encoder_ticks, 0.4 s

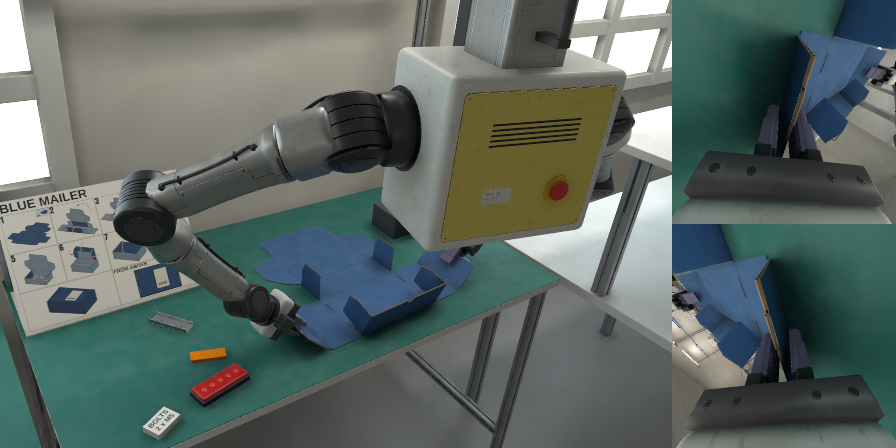R joints 38 42 -77 62 119 -60 -24, 435 -263 841, -21 69 -70, 20 -67 -72, 16. L joints 45 56 -118 100 65 9 63, 284 226 841, 21 -70 -68, 20 -65 73, 17. Torso joints 542. Base. Camera -767 589 1733, 80 -34 -49, -35 -93 7
2482,2524,1173,2757,3404,1361,1772,16,2563,2685,706,3183,2791,2146,2764,17,542,0,0,2048

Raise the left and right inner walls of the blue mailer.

2477,2513,1173,2750,3401,1366,1770,0,2555,2671,715,3169,2796,2144,2762,0,542,0,0,2048
